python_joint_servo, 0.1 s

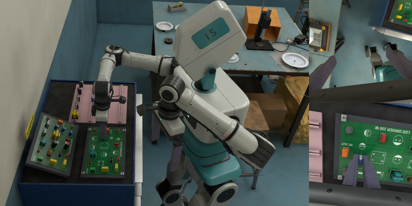R joints 92 38 -83 104 -86 97 -91, 444 -152 32, 0 0 -100, 38 92 0, 12. L joints 151 44 -110 89 -47 115 -133, 364 259 321, 0 0 -100, 0 -100 0, 128. Torso joints 380. Base. Camera 763 950 1202, -34 -68 -65, -91 40 7
right.servo_j([1.607, 0.666, -1.455, 1.815, -1.509, 1.695, -1.595])
right.gripper.move(0.012)
left.servo_j([2.638, 0.768, -1.926, 1.550, -0.817, 1.998, -2.327])
left.gripper.move(0.128)
torso.move(0.380)
base.move(0.000, 0.000, 0.000)

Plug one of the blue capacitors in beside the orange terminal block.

right.servo_j([1.604, 0.667, -1.456, 1.816, -1.510, 1.692, -1.595])
right.gripper.move(0.026)
left.servo_j([2.638, 0.767, -1.926, 1.548, -0.816, 1.999, -2.328])
